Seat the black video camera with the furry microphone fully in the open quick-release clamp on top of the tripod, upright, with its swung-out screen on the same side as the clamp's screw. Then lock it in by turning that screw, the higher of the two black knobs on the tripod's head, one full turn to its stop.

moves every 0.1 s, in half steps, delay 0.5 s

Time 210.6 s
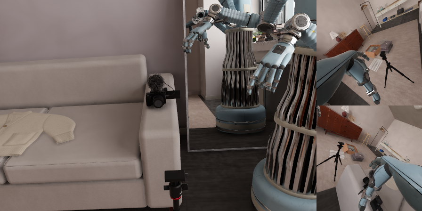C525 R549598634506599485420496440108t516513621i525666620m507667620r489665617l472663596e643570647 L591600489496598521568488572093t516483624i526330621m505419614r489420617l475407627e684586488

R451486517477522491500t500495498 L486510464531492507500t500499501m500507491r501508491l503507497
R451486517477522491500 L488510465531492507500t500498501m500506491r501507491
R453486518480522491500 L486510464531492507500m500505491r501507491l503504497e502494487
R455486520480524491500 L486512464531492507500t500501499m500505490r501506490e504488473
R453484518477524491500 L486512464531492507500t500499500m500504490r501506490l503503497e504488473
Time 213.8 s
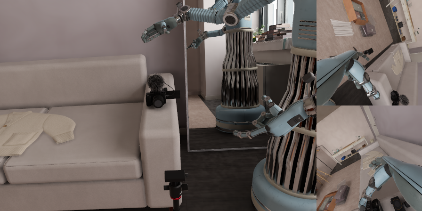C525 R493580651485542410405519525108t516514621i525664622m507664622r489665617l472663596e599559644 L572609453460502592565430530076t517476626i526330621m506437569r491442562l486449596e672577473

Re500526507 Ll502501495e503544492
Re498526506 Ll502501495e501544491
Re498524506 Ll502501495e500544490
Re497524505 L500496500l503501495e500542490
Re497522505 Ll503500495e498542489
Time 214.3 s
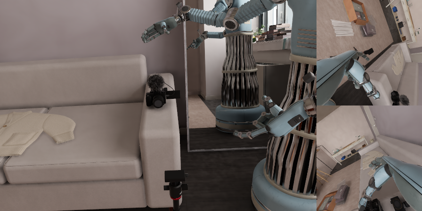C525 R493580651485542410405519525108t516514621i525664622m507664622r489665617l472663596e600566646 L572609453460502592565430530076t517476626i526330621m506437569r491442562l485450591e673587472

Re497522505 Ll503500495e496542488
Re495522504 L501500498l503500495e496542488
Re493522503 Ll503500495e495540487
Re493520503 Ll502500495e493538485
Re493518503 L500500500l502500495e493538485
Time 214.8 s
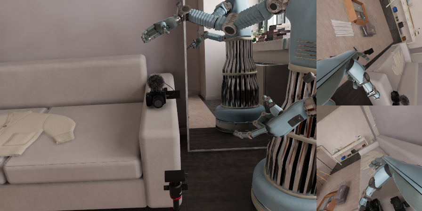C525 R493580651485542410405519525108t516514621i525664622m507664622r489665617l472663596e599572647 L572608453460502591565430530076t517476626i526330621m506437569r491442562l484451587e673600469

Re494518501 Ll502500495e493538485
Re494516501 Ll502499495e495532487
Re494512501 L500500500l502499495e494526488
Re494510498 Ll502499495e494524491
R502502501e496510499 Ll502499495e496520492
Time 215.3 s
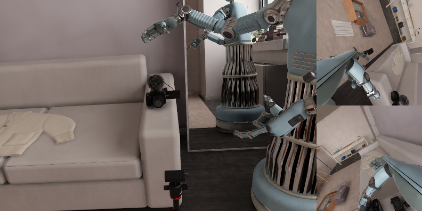C525 R493580651485542410405519525108t516514621i525664622m507664622r489665617l472663596e598578648 L572608453460502591565430530076t517476626i526330621m506437569r491442562l484451581e672611465

Re496508499 Ll502499495e497516493
Ll501499496
R501500498e498504499 L501504498l501499496e498510499
L501502498l501498496
L500502500500500500500l501498496
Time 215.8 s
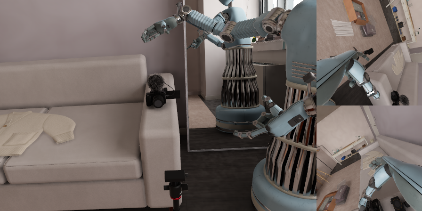C525 R493580651485542410405519525108t516514621i525664622m507664622r489665617l472663596e597582648 L572609453460502592565430530076t517476626i526330621m506437569r491442562l483451574e670618462

Ll501498496
L502502501l501498496
Ll501498496
Ll501498496
R500504500 L500506500l501498496
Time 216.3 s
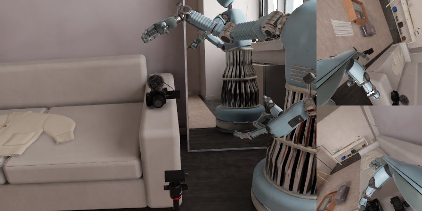C525 R493580651485542410405519525108t516514621i525664622m507664622r489665617l472663596e596583648 L572609453460502592565430530076t517476626i526330621m506437569r491442562l482449568e669620461

R500514500e493512495 L500514500l501498496e503514495
R498524499e493526493 L500526500l500498496e504528491
R500532497501500498500e491534491 L501534498l500498497e502538490
R501536498e491538491 L501540498l500498497e502544490
R500544500e492544490 L501548498503500500500l500498498e504550491
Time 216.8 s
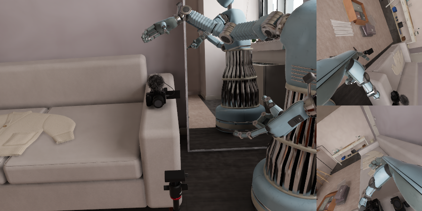C525 R493580651485541410405519525108t516514621i525664622m507664622r489665617l472663596e596583648 L572609453460502592565430530076t517476626i526330621m506437569r491442562l481446563e669620461

R498554499e494550488 L500556500e505552493
R501548498e494546491 L500548500500500500500l501499499e503550492
R503542500e496540492 L501542498e501548491
R500538500e493538493 L501540498e500546490
R500536500e493536493 L500538500e500546490
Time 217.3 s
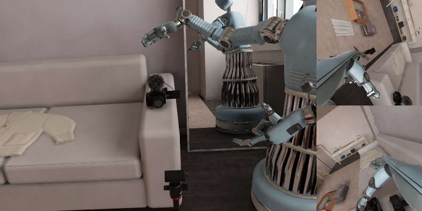C525 R493589651485542411405520525108t516514621i525664622m507664622r489665617l472663596e594593646 L572618453460502592565430530076t517476626i526330621m506437569r491442562l480443558e671631459

R500538500e493536493 L500538500e500546490
R500538500e493536493 L500538500e500546490
R501540498e494538491 L500540500e501546491
R501540498501500498500e496538492 L500540500e501546491
R500536500e495536494 L502538501e501546488
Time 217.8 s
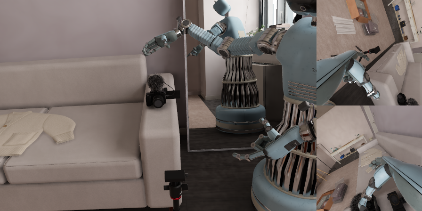C525 R492601651485542411405520525108t516514621i525664622m507664622r489665617l472663596e593605643 L572631452460502592564430530076t517476626i526330621m506437569r491442562l479442557e671644457

R502538501e493536493 L500540500e501548488
R502542501e494540491 L501542498e501548488
R500542500e494540491 L503540500e501548488
R501540498e494538491 L502540501e501548488
R502540501e494538491 L500540500e501546488
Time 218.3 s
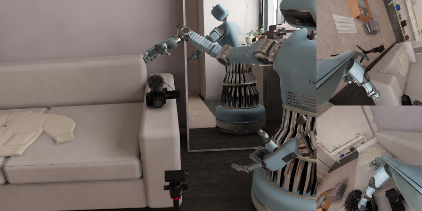C525 R492612650485543411405520525108t516514621i525664622m507664622r489665617l472663596e591615641 L572643452460502592564430530076t517476626i526330621m506437569r491442562l479442557e672657454

R502540501e494536491 L500538500e501544488
R500538500e494536491 L500538500e502544487
R500538500e494538491 L500538500e502544487
R502538501499500502500e494536491 L502538501e503544485
R502538501e496536492 L502536501e504542483
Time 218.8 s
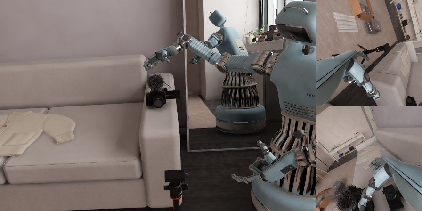C525 R492624651486543411405520525108t516514621i525664622m507664622r489665617l472663596e590626639 L572654453460502592564429530076t517476626i526330621m506437569r491442562l479442557e672670451

R503534500e494534491 L502532501e503540482
R503526500e493528493 L501522498e500536478
R503516502499500502500e493518495 L501512498499500502500e503522482
Le507506490
L500498503
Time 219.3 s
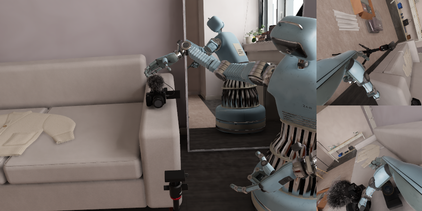C525 R492635651485542411405519525108t516514621i525664622m507664622r489665617l472663596e588636637 L572665453460502591564430530076t517476626i526330621m506437569r491442562l479442557e673682447

hold
hold
hold
R492522477500486500500 L487492481510512502500
R484542453501470498500 L471484461521524505500
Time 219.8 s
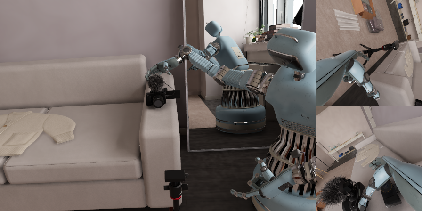C525 R493640651485542410405519525108t516514621i525664622m507664622r489665617l472663596e587641636 L572669453460502591565430530076t517476626i526330621m506437569r491442562l479442557e673687443

R478550444501466498500 L463480452525526506500
R480546445501470498500 L463478455527526504500
R485538448501478498500 L464478458525526503500
R488526450501486498500 L465480459524524504500
R494520457500494500500 L467480457524524504500
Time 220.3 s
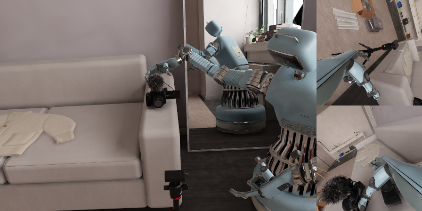C525 R492643648492542409403519518108t516514621i525664622m507664622r489665617l472663596e583640634 L571667450466496594567430522076t517476626i526330621m506437569r491442562l479442557e668684440

R495518462500496500500 L469482461522522503500
R496514471 L480488479513512502500
R497512476
R499512484
R500512493
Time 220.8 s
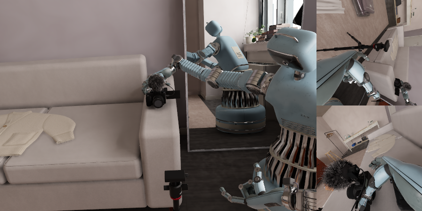C525 R488654633512542410402520496108t516514621i525664622m507664622r489665617l472663596e576644629 L562660438491471595572432486076t517476626i526330621m506437569r491442562l479442557e648670433

R501506498
hold
hold
hold
hold
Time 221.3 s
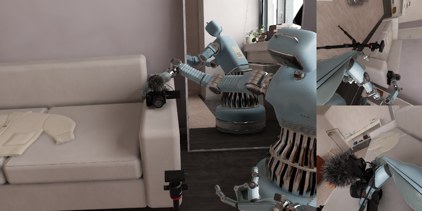C525 R487658626513542410402520495108t516514621i525664622m507664622r489665617l472663596e577650628 L559658434500463593571435475076t517476626i526330621m506437569r491442562l479442557e642664431

hold
R502498501
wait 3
Rt500506504i500488505m500488505r500488506l500491509
Rt500511505
Rt500511504i500488504m500488504r500488504l501492508
Rt500509501i500493501m500493501r500498501
Rt500501501i500499500m500499500l500496502
Rt500502500i500495503m500496502r500497501l500497501
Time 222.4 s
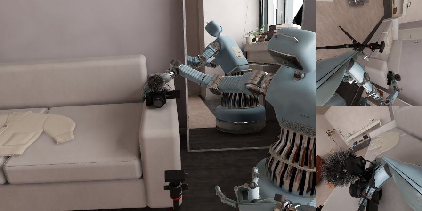C525 R488658626513542410402520495108t516515622i525662623m507662623r489663618l472661598e577650628 L559658434499464593571434475076t517476626i526330621m506437569r491442562l479442557e642664431

Rt500510502i499488504m500492502r500495502
Rt500518503i499483504m500489502r500494502
Rr500494502
R503500500t500520504i499482502m500487501l500496500
Rt500521503
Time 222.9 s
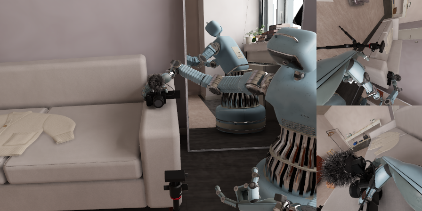C525 R488658626513542410402520495108t516523626i525651627m507653627r489655622l472650607e577650628 L559658434499464593571434475076t517476626i526330621m506437569r491442562l479442557e642664431

hold
hold
hold
hold
hold
R500496500
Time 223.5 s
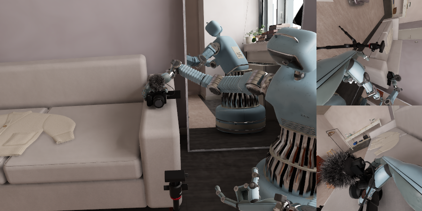C525 R488658626513542410402520495108t516524627i525647628m507650627r489653622l473646607e578650628 L559658434499464593571434475076t517476626i526330621m506437569r491442562l479442557e642664431

R500492500
R500480500
R500466500
R501458498
R501462498
R502470501
R502482501
hold
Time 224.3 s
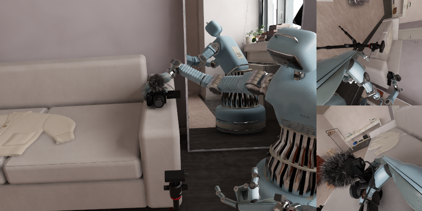C525 R488656626513542410402520495108t515525627i524648628m506651627r488654622l473646607e577649629 L559658434499464593571434475076t517476626i526330621m506437569r491442562l479442557e642664431

hold
R499490480
R499484460
R498482447
R498482443
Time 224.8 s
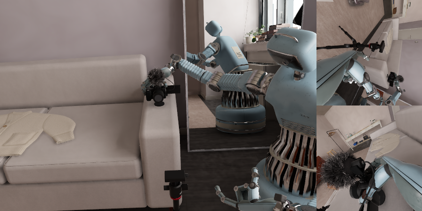C525 R488649626513542410402520495108t515525627i524648628m506651627r488654622l473646607e577646629 L559658434499464593571434475076t517476626i526330621m506437569r491442562l479442557e642664431

R492480424497500500500
R488480406
R487482396
R487482396
R487484396498500499500
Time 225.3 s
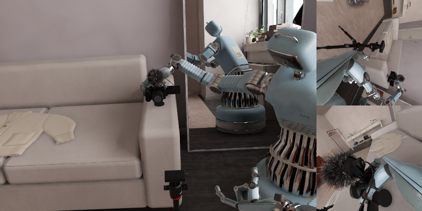C525 R487647617513542410402520495108t515525627i524648628m506651627r488654622l473646607e579651629 L559658434499464593571434475076t517476626i526330621m506437569r491442562l479442557e642664431

R487486396
R488486394497500500500
R488486394
R490486395497500500500 L503498500
R493486395
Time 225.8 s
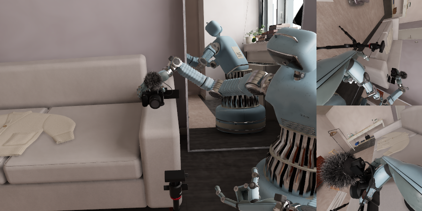C525 R483643590513542410402520495108t515525627i524648628m506651627r488654622l473646607e578657625 L559658434499464593571434475076t517476626i526330621m506437569r491442562l479442557e642664431

R496488394
R496488394498502499500
R497488396
R500488395t502520503m500487502r500494502
R503490395497500500500
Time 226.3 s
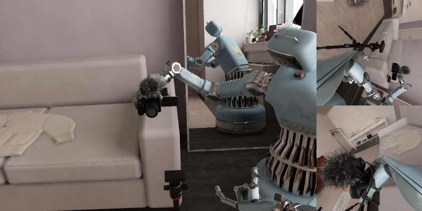C525 R480641560513541410402520495108t515525627i524648628m506651627r488654622l473646607e571658621 L559658434499464593571434475076t517476626i526330621m506437569r491442562l479442557e642664431

R504490396
R507490395
R510490398
R513490397
R518490398
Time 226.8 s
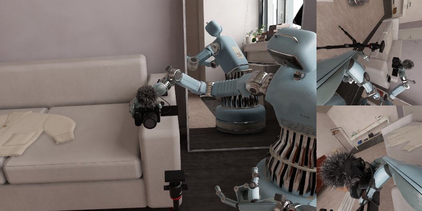C525 R480639530513540409402521495108t515525627i524648628m506651627r488654622l473646607e560653614 L559658434499464593571434475076t517476626i526330621m506437569r491442562l479442557e642664431

R522492398
R527492399497502500500
R530494401
R533496404
R542498405
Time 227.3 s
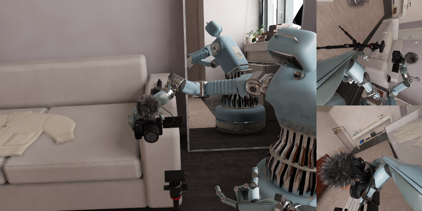C525 R483638501513540409402521495108t516525627i524648628m506651627r488654622l473646607e547645602 L559658434499464593571434475076t517476626i526330621m506437569r491442562l479442557e642664431

R547500408
R546504420e486520419
R540506435e493516434
R532508451e498516450
R522510464e502514465
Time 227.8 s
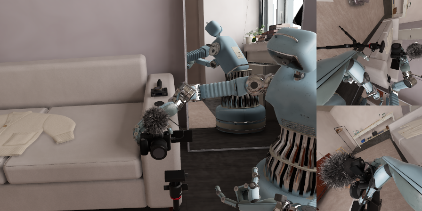C525 R490638475512539409402521496108t516525627i524648628m506651627r488654622l473646607e539645585 L559658434499464593571434475076t517476626i526330621m506437569r491442562l479442557e642664431

R514512476
R509508484
R504502491
hold
R502496501
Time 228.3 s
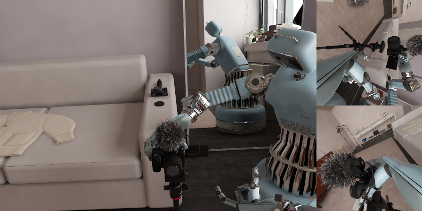C525 R502641454512539409402521496108t516525627i524648628m506651627r488654622l473646607e536651563 L559658434499464593571434475076t517476626i526330621m506437569r491442562l479442557e642664431

hold
hold
hold
R500502503
R499506504
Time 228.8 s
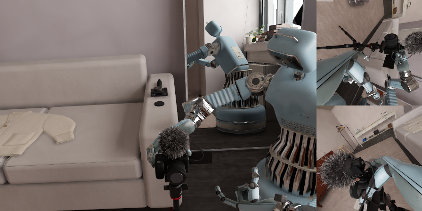C525 R504643450512539409402521496108t516525627i524648628m506651627r488654622l473646607e536653560 L559658434499464593571434475076t517476626i526330621m506437569r491442562l479442557e642664431

R499506504
R500504503t502519503m499486503r500493502
R502502501
R502502501500502500500
R502502501
R502504501
R502506501
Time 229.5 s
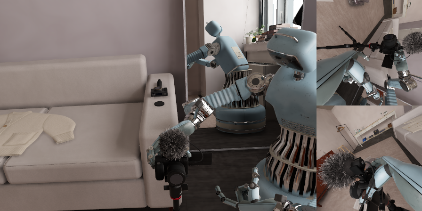C525 R503645451512539409402521496108t516525627i524648628m506651627r488654622l473646607e537654562 L559658434499464593571434475076t517476626i526330621m506437569r491442562l479442557e642664431

R502508501498500499500
R502510501
R502510501
R502510501
hold
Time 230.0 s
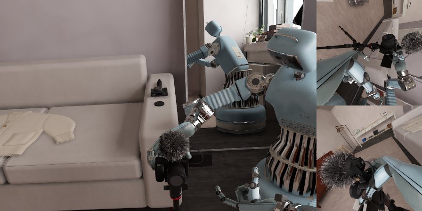C525 R503647451511539409402520497108t517524627i524647628m506650627r488653622l473646607e537655562 L559658434499464593571434475076t517476626i526330621m506437569r491442562l479442557e642664431

R502504501
R502498501t498520503m500487502
R502492501
R502486501
hold
hold
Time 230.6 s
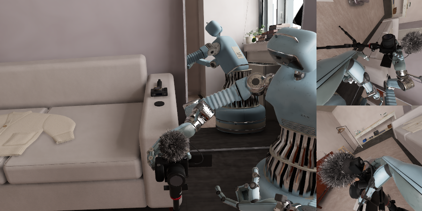C525 R503647451511538408402519496108t518524627i525647628m506650627r488653622l473646607e537655562 L559658434499464593571434475076t517476626i526330621m506437569r491442562l479442557e642664431

hold
R503496502 L467500516
R503502502 L433502534497500500500
R502508501e500500507 L424500539
R502512501 L430500537
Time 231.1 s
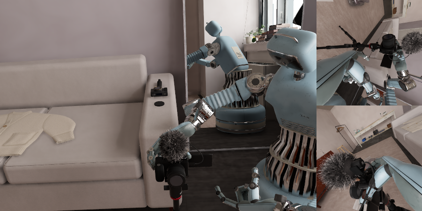C525 R503646451511539409402521497108t515524627i524647628m506650627r488653622l473646607e537655561 L559658434499464593571434475076t517476626i526330621m506437569r491442562l479442557e642664431

L441498532
R502510504 L451496524
L466494518498500499500
L475494514
L485496507
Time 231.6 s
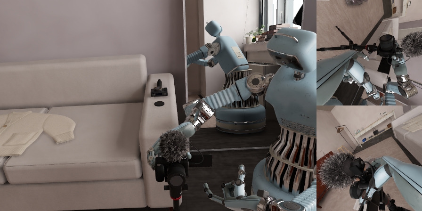C525 R503647451511538408402520497108t516524627i524647628m506650627r488653622l473646607e537655562 L547658439500464593571434475076t517476626i526330621m506437569r491442562l479442557e633660434

R502510501
hold
hold
hold
Rr501493503 L498498510500498500500
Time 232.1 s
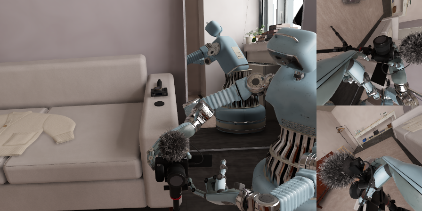C525 R503647451511538408402520496108t517524627i525647628m506650627r488653622l473646607e537655562 L535657445500465594571434475076t517476626i526330621m506437569r491442562l479442557e624652438

L495498521501496498500
L496494524
L498486520
L498480510
L496478502
L497476498
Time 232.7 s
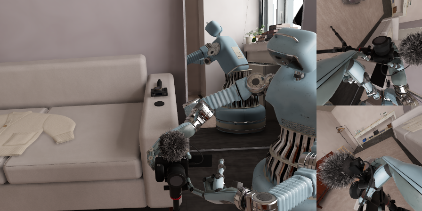C525 R503647451511538408402520496108t517524627i525647628m507650627r489653622l473646607e537655562 L534657447499465594571434476076t517476626i526330621m506437569r491442562l479442557e624655439

L495476497
L498482496i506503502
R503510502t498520503r500494502 L499486494i509506504
L500488490i509508505
L500488486i508511507
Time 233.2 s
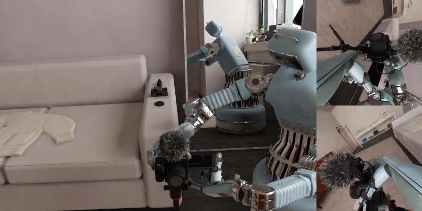C525 R503647451511538408402520496108t517524627i525647628m507650627r489653623l473646607e537655562 L533654450498465593570433476076t517476626i524328620m506437569r491442562l479442557e624656439

L500488483i508511507
L501488481i508511507
L501486481
L502486480i508509505
L504486481i508508504
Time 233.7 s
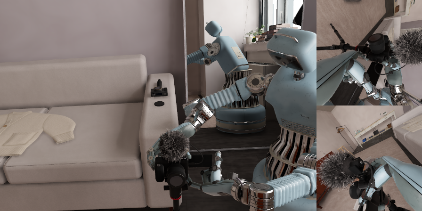C525 R503647451511538408402520496108t517524627i525647628m507650627r489653623l473646607e537655562 L533653449498464593568431475077t517476626i524328619m506437569r491442562l479442557e623653439

L503488482i508508503
L502496487i507507503
L504504491i505507503
R501510506 L502512497497496508500i503507504
L501516498i499506503
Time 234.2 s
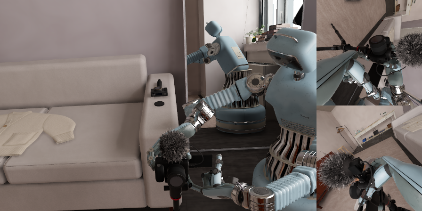C525 R503647450511538408402520497108t517524627i525647628m507650627r489653623l473646607e537655561 L534654446499463593568431474076t517476626i526330621m506437569r491442562l479442557e622650438

L501512498i495503502
Li491498500
Li495495498
R503510500 Li500496498
Li503498498
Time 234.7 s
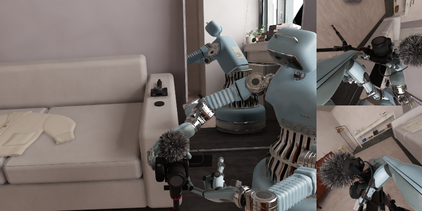C525 R503647451511538408402520497108t517524627i525647628m507650627r489653623l473646607e537655562 L534656445499464593569432475074t517476626i530333622m506437569r491442562l479442557e623652438

hold
hold
hold
L499498512
Rt497519503i500483503m500487502 L498496523
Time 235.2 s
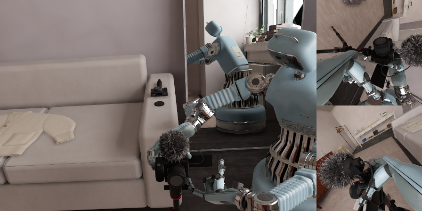C525 R503647451511538408402520497108t517524627i525647628m506650627r489653623l473646607e537655562 L535657445498465594571433476076t517476626i523331622m506437569r491442562l479442557e624653438

L496492527
L497488522502502501500
L498480510
R503510500 L497476500500500500500
L498476496
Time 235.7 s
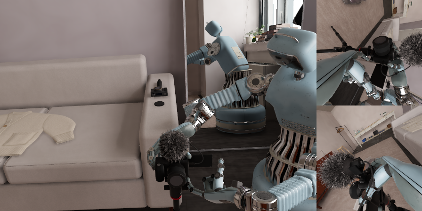C525 R503647451511538408402520497108t517524627i525647628m507650627r489653623l473646607e537655562 L534657448498465594571433476076t517476626i526330620m506437569r491442562l479442557e624655439

L496478495i503500501
L496482495i508502503
L499486494i509505505
L499488492i509508506
L499488487i508511506
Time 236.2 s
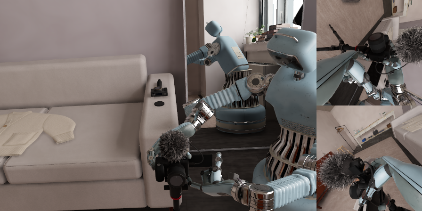C525 R503647451511538408402521497108t516523627i525646628m507650627r489652623l473646607e537655562 L533653450499465594570433475077t517476626i522328619m506437569r491442562l479442557e624655439

L500486483i508510506
L500488483i508509504
R502510504 L500486483i508508504
L501486481i508507503
L501488481i508506503
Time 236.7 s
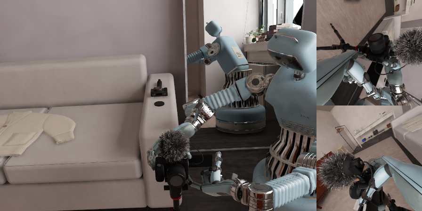C525 R503647451511538408402521497108t516523627i525646628m507650627r489652623l473646607e537655561 L533653449499464593568431474077t517476626i523328620m506437569r491442562l479442557e623653439

L501490484
L502496487
L503506492i506508505
L503514495i504509505
L501516498i500507505
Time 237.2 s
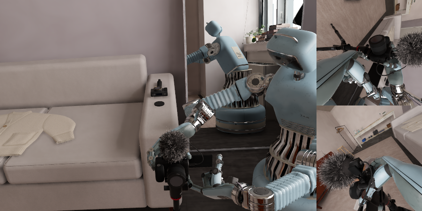C525 R503647450511538408402521497108t516523627i526646628m507650628r489652623l473646607e537655561 L534654446500463593568431473076t517476626i526329620m506437569r491442562l479442557e621649438

L499510509i495504502
L498502520i491498499
L498494523i493494496
R503510500 L498488520i499494496
L498482510i503497498
